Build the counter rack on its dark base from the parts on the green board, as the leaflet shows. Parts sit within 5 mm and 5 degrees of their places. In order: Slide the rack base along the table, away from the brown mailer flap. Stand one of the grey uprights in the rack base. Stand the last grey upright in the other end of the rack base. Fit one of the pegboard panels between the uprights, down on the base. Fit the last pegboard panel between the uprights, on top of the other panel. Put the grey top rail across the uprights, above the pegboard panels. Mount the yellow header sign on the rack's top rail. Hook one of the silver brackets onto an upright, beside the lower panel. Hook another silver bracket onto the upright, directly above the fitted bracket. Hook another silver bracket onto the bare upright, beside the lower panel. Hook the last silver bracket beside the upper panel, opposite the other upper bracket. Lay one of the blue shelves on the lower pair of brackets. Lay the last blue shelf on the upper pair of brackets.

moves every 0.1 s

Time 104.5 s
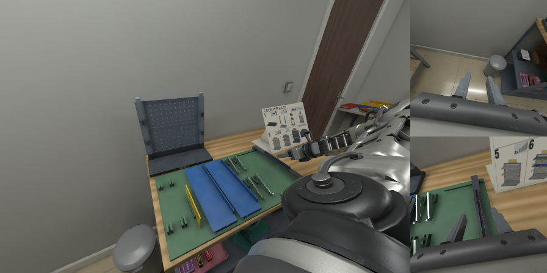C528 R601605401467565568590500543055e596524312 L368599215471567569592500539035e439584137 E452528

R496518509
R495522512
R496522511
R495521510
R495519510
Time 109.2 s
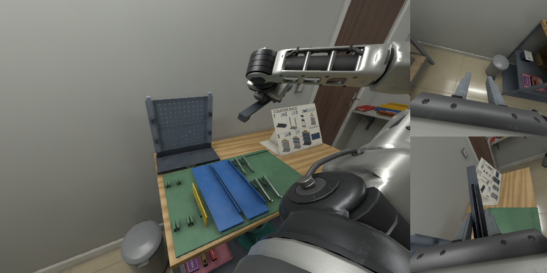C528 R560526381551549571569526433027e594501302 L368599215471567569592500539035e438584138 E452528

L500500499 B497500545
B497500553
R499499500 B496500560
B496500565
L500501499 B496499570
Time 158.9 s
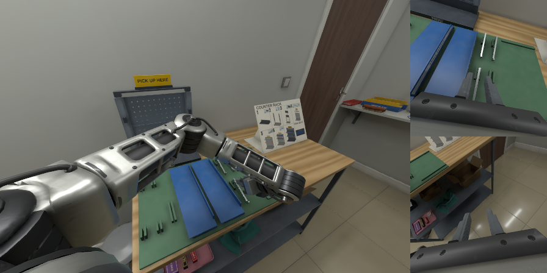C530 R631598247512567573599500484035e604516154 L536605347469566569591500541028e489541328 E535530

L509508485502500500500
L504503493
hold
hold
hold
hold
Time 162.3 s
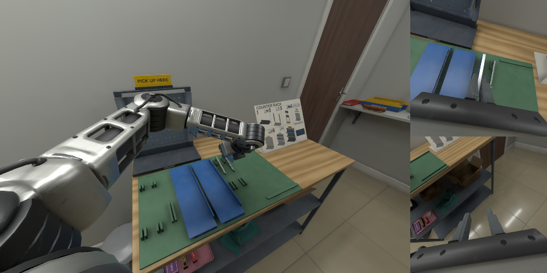C530 R631598247512567573599500484035e604516154 L518586373475576560592499539006e462527336 E535530

L469463537496500499500
L469462537497500499500
L469462536497500499500
L469461535496501499500
L469461535497501499500
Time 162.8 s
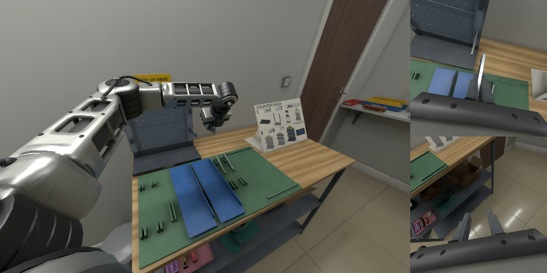C530 R631597247512567573599500484035e604516154 L503567391477580555592500539006e448520334 E535530

L470462533497501499500
L472465531497501499500
L477473530498501499500
L481485529
L484497531
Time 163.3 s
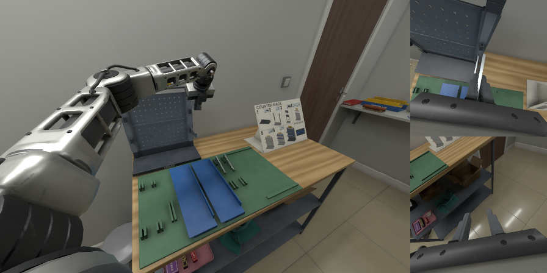C530 R631597247512567573599500484035e604516154 L487549410480584550593500538006e447516333 E535530

L486506532
L490508526
L494506517
L497502509
hold
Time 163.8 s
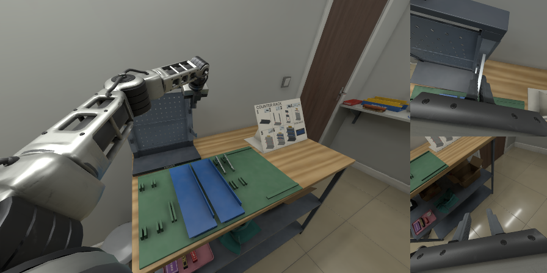C530 R631597247512567573599500484035e604516154 L482552422480584551593500538006e454518334 E535530

hold
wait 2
L500501500
L499502500
L498503501
L499503501
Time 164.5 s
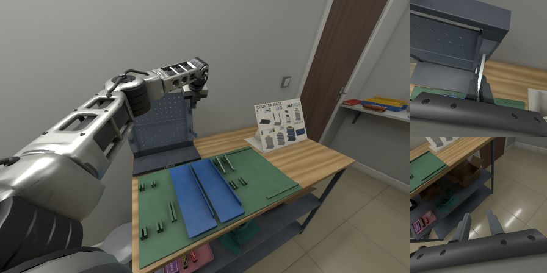C530 R631597247512567573599500484035e604516154 L481553422480584551593500537006e454518334 E535530

L500503501
L500502500
L500502500
L499503501
L499504501
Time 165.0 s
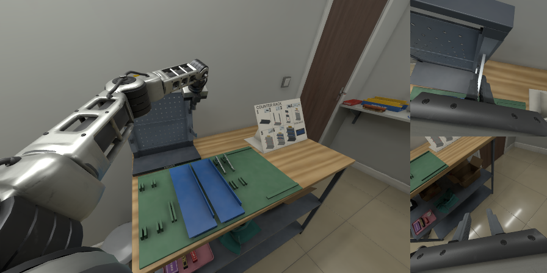C530 R631597247512567573599500484035e604516154 L481554423479584551593500538006e454519335 E535530

L500505500
L500505500
L500505500
L500506500
L500506500
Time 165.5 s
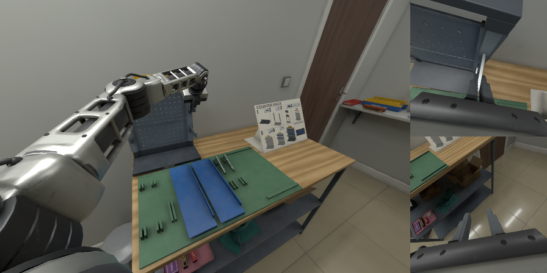C530 R631597247512567573599500484035e604516154 L481557423479584551593500538006e453520335 E535530

L500505500
L501505499
L501505499
L500505500
L500504500
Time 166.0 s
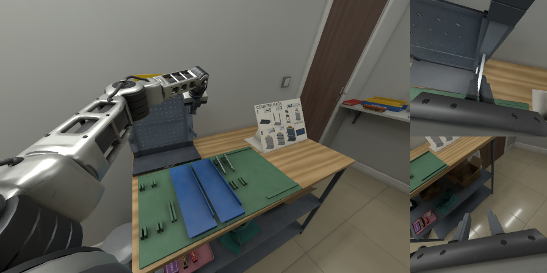C530 R631597247512567573599500484035e604516154 L481560422479584551593500538006e452522335 E535530

L500504500
L500503500
hold
hold
hold
L500502500499500499524
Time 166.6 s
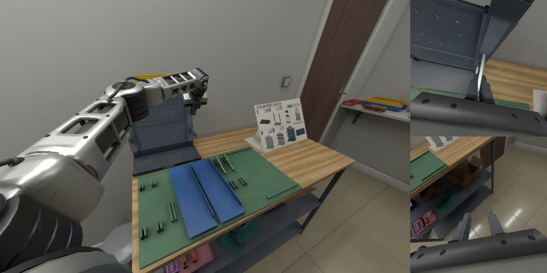C530 R631597247512567573599500484035e604516154 L481561422479583551593500538006e452522335 E535530

hold
hold
L500499500500500500500
L500499500
hold
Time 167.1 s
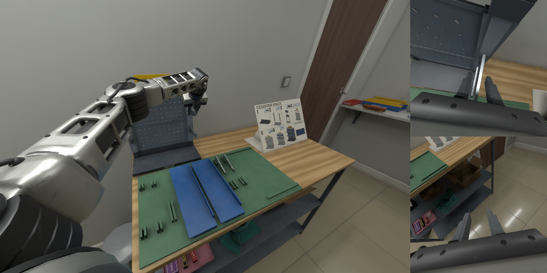C530 R631597247512567573599500484035e604516154 L481561422480584551593500538030e452522335 E535530

L500498500
L500487500
L501474499
L501467499
L503467499501500501500
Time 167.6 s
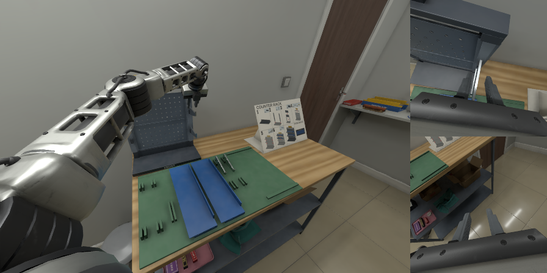C530 R631597247512567573599500484035e604516154 L481550422480584551593500538030e454518335 E535530

L509477498503500502500
L517489497505501504500
L528502496509502506500e506497500
L539513493511502508500
L542525487510501506500
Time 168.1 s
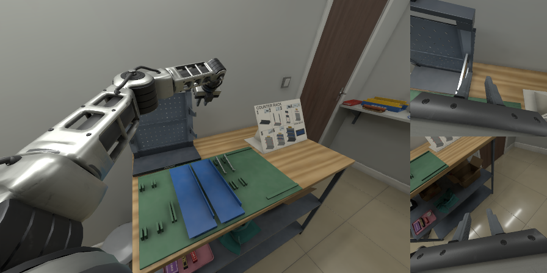C530 R631598247512567573599500484035e604516154 L493549420474575561593503536030e459516334 E535530

L541535482508501503500
L536540479506500501500
L534542477504499500500
L531544475503499499500
L530545474502499499500
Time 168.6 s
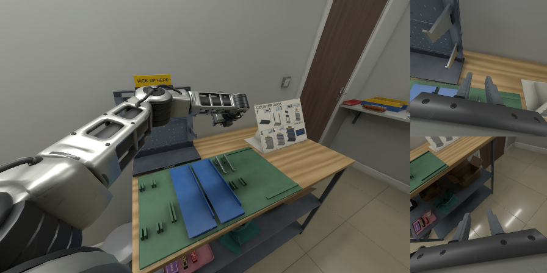C530 R631598247512567573599500484035e604516154 L515573407472567569593502537030e467524335 E535530

L527545474502498500500
L525545473502498500500
L523546472
L522545472501499500500
L519540475501498500500
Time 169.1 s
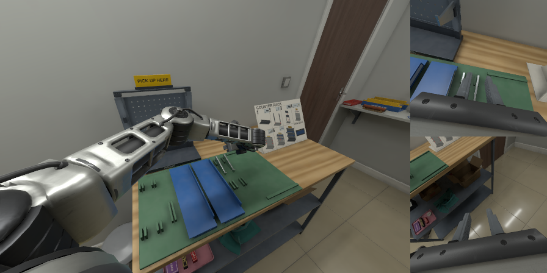C530 R631598247512567573599500484035e604516154 L528597392470564570592500539030e479537332 E535530

L515533479
L510523486
L506515491
L503508496
L501502499500500499500
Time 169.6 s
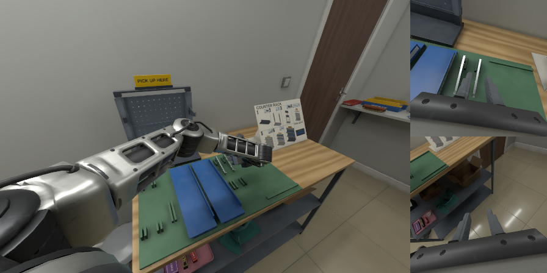C530 R631598247512567573599500484035e604516154 L532607386469564570592500540030e485544329 E535530

L500500500
hold
hold
L499503501502500498500
L497508504503501495500
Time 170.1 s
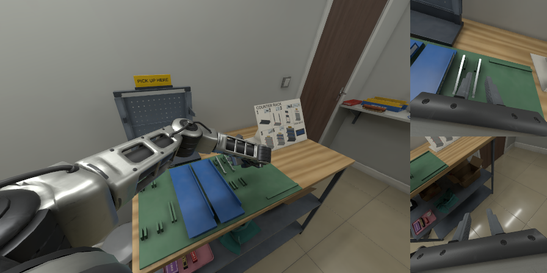C530 R631598247512567573599500484035e604516154 L532607387470564571591498540030e485544330 E535530

L495517509
L495525513
L497526513
L497523511
L497518509
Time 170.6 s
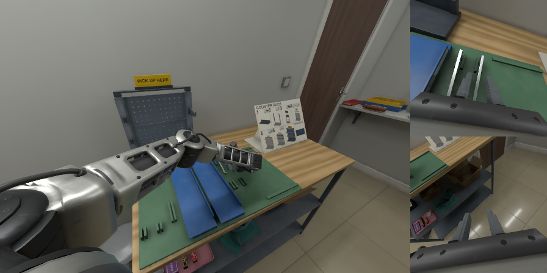C530 R631598247512567573599500484035e604516154 L530620393473564572592495540030e486552328 E535530

L497513507
L499507504
hold
hold
hold
L500499500500500500470
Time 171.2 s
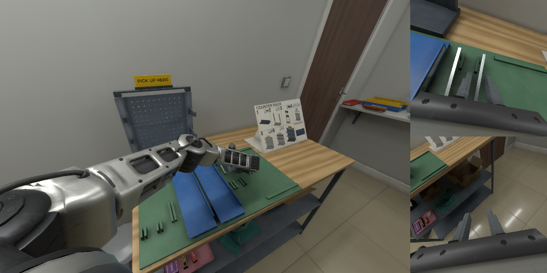C530 R631598247512567573599500484035e604516154 L529623394473564572592495540030e487554326 E535530

hold
hold
L501500500
hold
hold
L501486500
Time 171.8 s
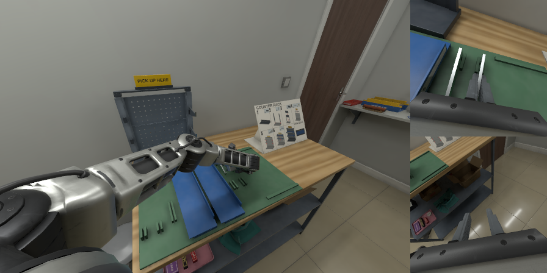C530 R631598247512567573599500484035e604516154 L529622394472564572592495540006e487554326 E535530

L501471500e492478510
L500462501
L495463499
L484471497498500499500
L472479496496500498500
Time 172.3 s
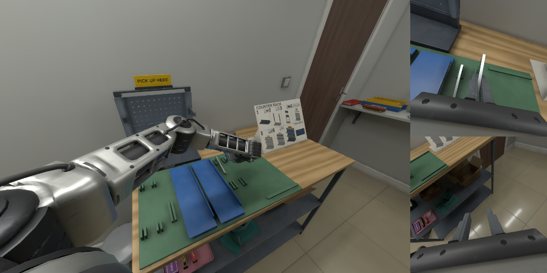C530 R631598247512567573599500484035e604516154 L528607394473564572592494539006e478542332 E535530

L457484494494501497500
L446485492493501497500
L441486491492501498500
L440486491493501498500
L439486491494500498500e436487490
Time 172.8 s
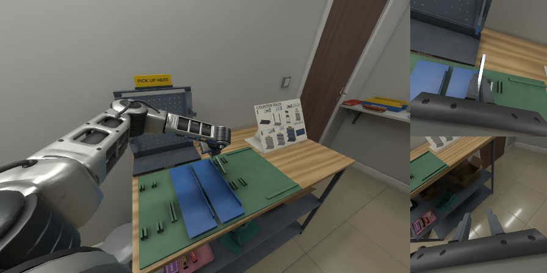C530 R631598247512567573599500484035e604516154 L502598390478573564592494538006e445532335 E535530

L439486491494500499500e438490484
L439486492495500499500e439496478
L439487492496500499500e443499473
L439487492496500500500
L439487492496500500500
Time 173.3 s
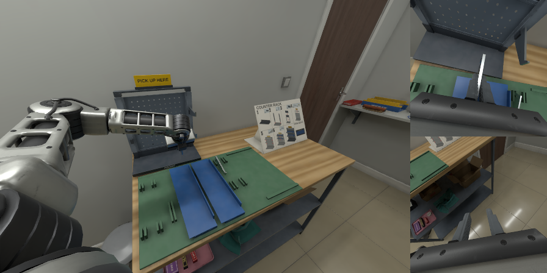C530 R631598247512567573599500484035e604516154 L465589384481580557593495538006e412530322 E535530

L439486493497500500500
L439486493498500501500
L439487492498500501500
L439488492497500501500
L443488493
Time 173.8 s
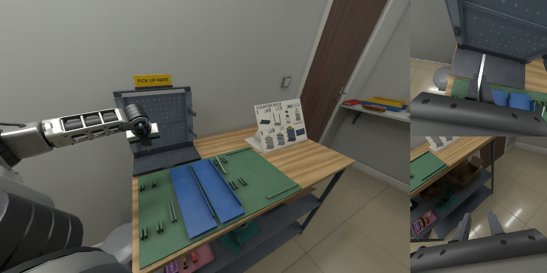C530 R631598247512567573599500484035e604516154 L432582380481583553593498537006e391538299 E535530

L449489495498499501500
L459493501e492511481
L470498510499500501500
L479505521
L485508529
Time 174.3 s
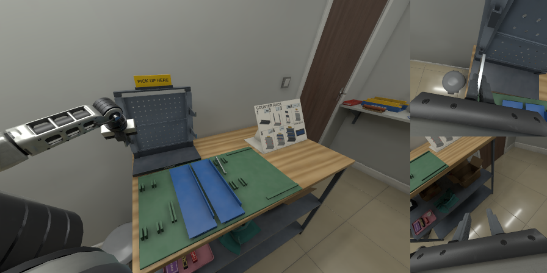C530 R631598247512567573599500484035e604516154 L411580383480584551593499538006e388541292 E535530

L489508526
L493505518
L497502509
hold
hold
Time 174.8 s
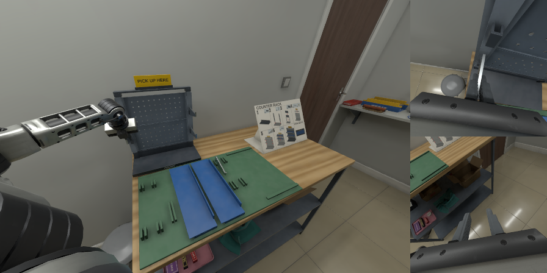C530 R631598247512567573599500484035e604516154 L408583391480584551593499538006e390539297 E535530

hold
hold
L499500501
L498501502501500500500
L499502502
L499502501
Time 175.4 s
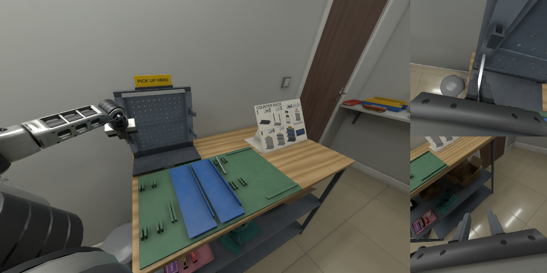C530 R631598247512567573599500484035e604516154 L407583392480583551593499538006e390539297 E535530

L500502501
L500502501
L500503501
L500503501
L500503500
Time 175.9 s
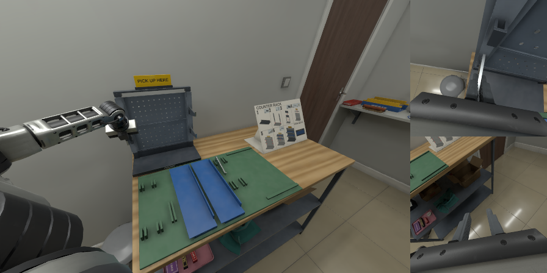C530 R631598247512567573599500484035e604516154 L407585392480583552593499538006e390539297 E535530

L500504500
L499505500
L500506500
L500506500
L500505500
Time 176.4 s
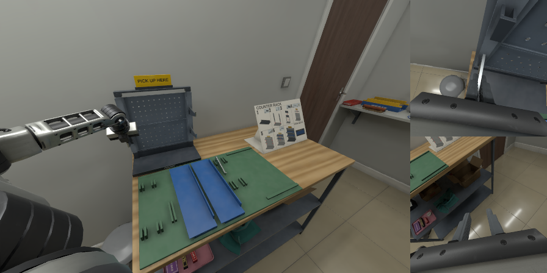C530 R631598247512567573599500484035e604516154 L407588392480583552593499538006e390539297 E535530

L500505500
L500505499
L500505499
L500505500
L500505500
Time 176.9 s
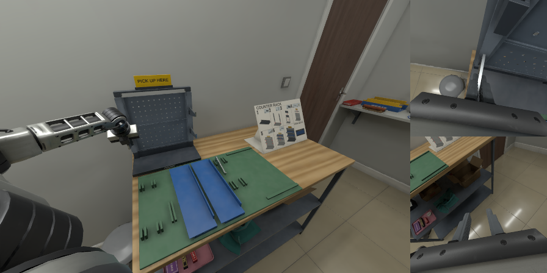C530 R631598247512567573599500484035e604516154 L407590392480583552593499538006e390538297 E535530

L500505500
hold
hold
L500501500
hold
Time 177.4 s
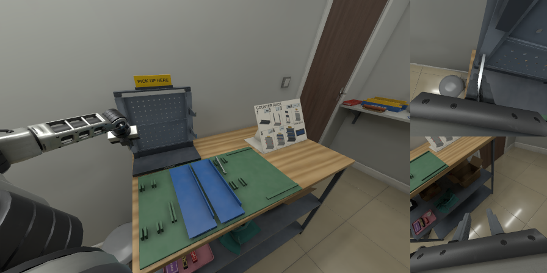C530 R631598247512567573599500484035e604516154 L407591392480583552593499538006e390538298 E535530

hold
hold
L500501500500500500522
hold
hold
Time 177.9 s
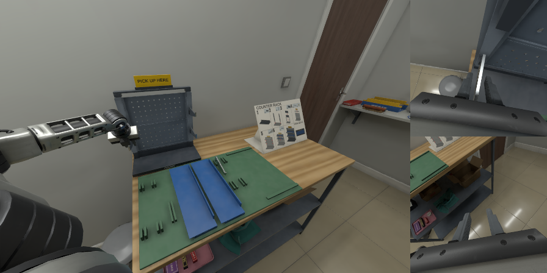C530 R631598247512567573599500484035e604516154 L407592392480583552593499538028e390538297 E535530

hold
hold
hold
L501493498
L502481495
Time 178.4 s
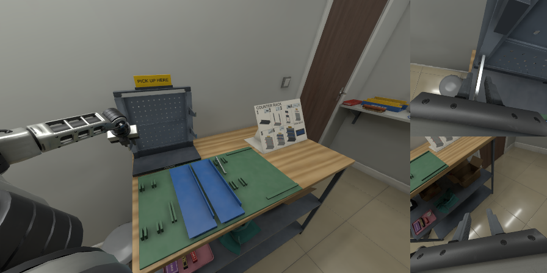C530 R631598247512567573599500484035e604516154 L407589391480583552593499538028e390538297 E535530

L503471493
L504465491e498506495
L508469492500501502500
L513480494500502504500
L523493496501504507500
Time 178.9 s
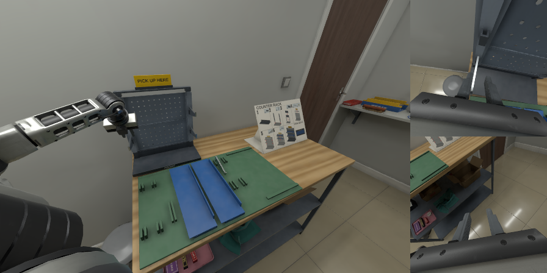C530 R631598247512567573599500484035e604516154 L412575388477582553593503536028e389540296 E535530

L535503497503506512500
L546510498504508515500
L552513498505509516500
L555514498506509515500
L556515498506507513500
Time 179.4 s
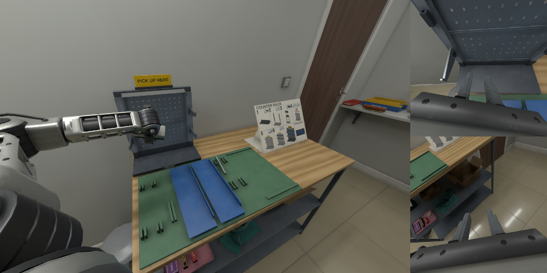C530 R631598247512567573599500484035e604516154 L436580387466570563594524524028e397535308 E535530

L557515499507506510500
L557516499508505507500e542493536
L556516499509504504500e546496534
L556515499509502502500e550502531
L557517498507501500500e555506527
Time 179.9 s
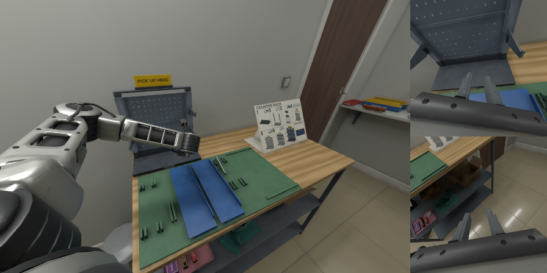C530 R631598247512567573599500484035e604516154 L470590386464554576592532521028e421533328 E535530

Re500500500 L557517498507499498500e557509522
L556518497506497495500e558513516
L557519496504496492500
L557519495501495489500
L556519493499493486500
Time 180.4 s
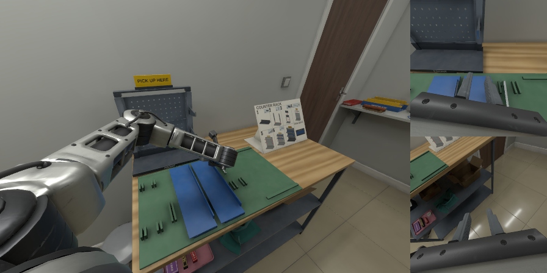C530 R631598247512567573599500484035e604516154 L501600384465553577593518531028e452540336 E535530

L552518493497492485500
L545516493496493486500
L534512495497495489500
L523508497498497492500
L513504498499498495500
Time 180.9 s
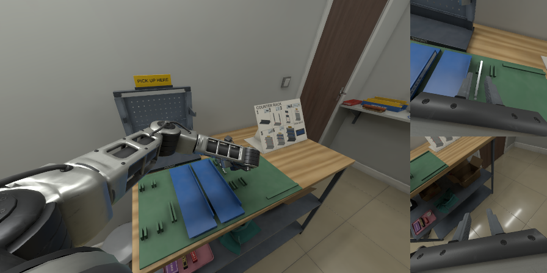C530 R631598247512567573599500484035e604516154 L520606381469564570591500541028e469547334 E535530

L506501499
hold
hold
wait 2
L497509504501501498495
L495518509501502497500
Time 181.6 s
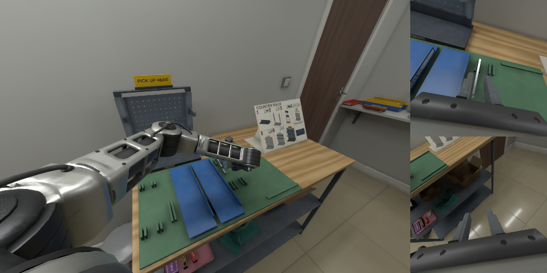C530 R631598247512567573599500484035e604516154 L521607382470564570591499541025e470548334 E535530

L494522511501501497500
L496521511
L497521510500501499500
L498519510
L497516508
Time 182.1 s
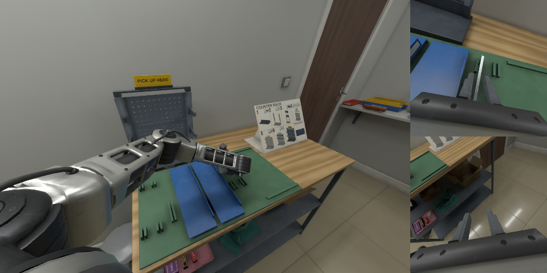C530 R631598247512567573599500484035e604516154 L518619388473564572592495539023e470554332 E535530

L498511506
L499506503
hold
hold
hold
L500499500500500500477
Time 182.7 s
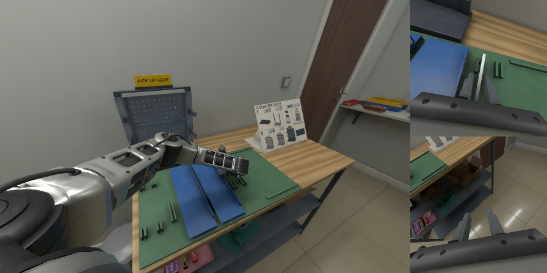C530 R631598247512567573599500484035e604516154 L518623389473564572592495539023e470556332 E535530

hold
hold
hold
hold
hold
L501486500e499489504
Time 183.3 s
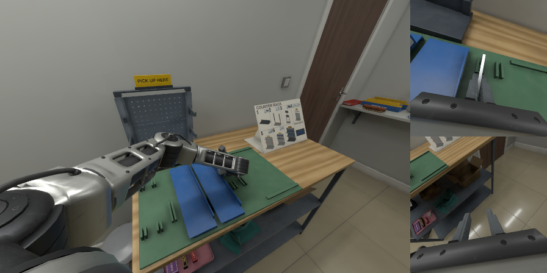C530 R631598247512567573599500484035e604516154 L518622389473564572592495539006e470555332 E535530

L501471500
L499462500
L494461500499500500500
L483466499497500500500
L470473498495500499500
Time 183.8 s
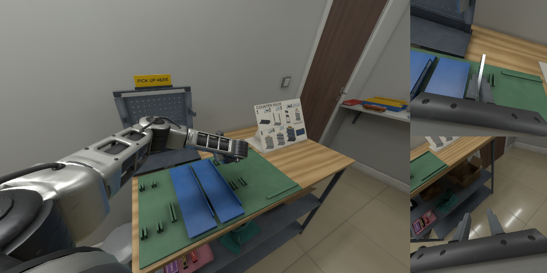C530 R631598247512567573599500484035e604516154 L513603389474567570592496538006e462545335 E535530

L457475497493501499500
L449474496491501499500
L445473496492501499500
L445472496493501499500
L444472495494500500500
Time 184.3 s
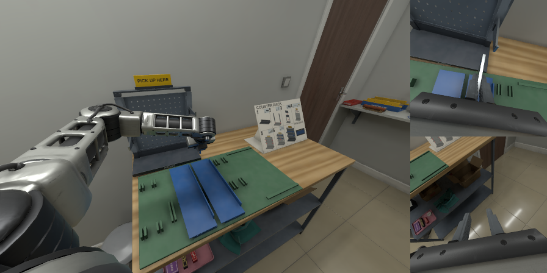C530 R631598247512567573599500484035e604516154 L485588386478576561593498537006e432536332 E535530

L445472495496499500500
L445472495497499500500
L445471496497500499500
L445470495497500499500
L446470494
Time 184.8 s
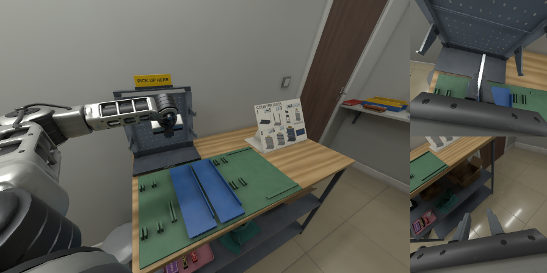C530 R631598247512567573599500484035e604516154 L454572383478580556593499537006e406532318 E535530

L447470494498499500500
L447469493498499499500
L446469493498499499500
L447470493497500500500
L452472494497500500500
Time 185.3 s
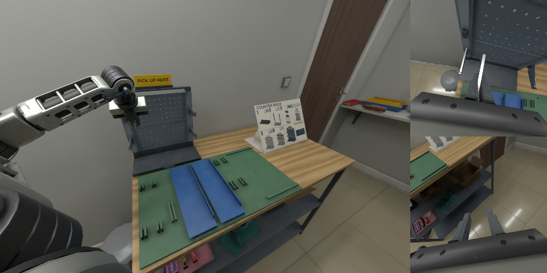C530 R631598247512567573599500484035e604516154 L425556379479583552593499537006e392534301 E535530

L458475495498500499500
L467483501e497505493
L475492510499500500500
L481501522
L486507530
